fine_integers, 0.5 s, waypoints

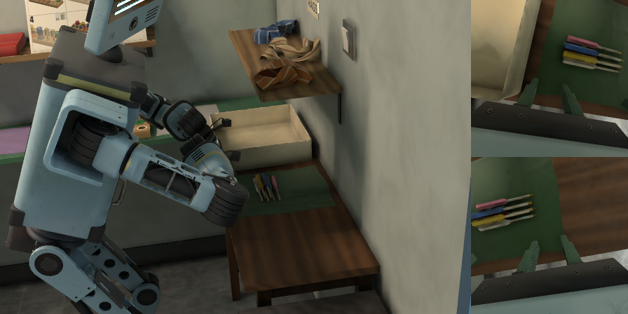R 400 -22 41, 51 1 -86, 1 -100 0, 43. L 401 172 42, 51 0 -86, 0 -100 -1, 45. Base. Camera 254 -1623 994, 8 89 -45, 99 -13 -8
39974,-2156,4062,-30246,-151,-8272,4335,40142,17237,4232,-30254,93,-8327,4509,0,0,0

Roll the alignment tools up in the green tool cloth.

39509,-1993,1605,-30252,-160,-8266,4335,39816,16969,1786,-30240,15,-8245,4509,0,0,6
